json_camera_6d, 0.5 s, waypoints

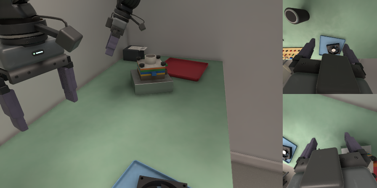R -129 -181 728, -40 85 33, -16 -43 89, 94. L -175 25 336, 2 87 50, 53 -43 73, 94. Base. Camera 453, -2 -87 -50
{"right": {"position": [-0.129, -0.181, 0.728], "rotation": [-0.901, -0.306, -0.309, -0.161, -0.426, 0.890], "gripper": 0.094}, "left": {"position": [-0.175, 0.025, 0.336], "rotation": [-0.845, -0.252, 0.472, 0.535, -0.429, 0.728], "gripper": 0.094}, "base": [0.000, 0.000, 0.000]}

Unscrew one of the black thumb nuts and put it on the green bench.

{"right": {"position": [0.000, -0.221, 0.825], "rotation": [-0.990, -0.051, 0.132, 0.140, -0.494, 0.858], "gripper": 0.094}, "left": {"position": [-0.175, 0.024, 0.336], "rotation": [-0.845, -0.252, 0.472, 0.535, -0.428, 0.729], "gripper": 0.094}, "base": [0.000, 0.000, 0.000]}
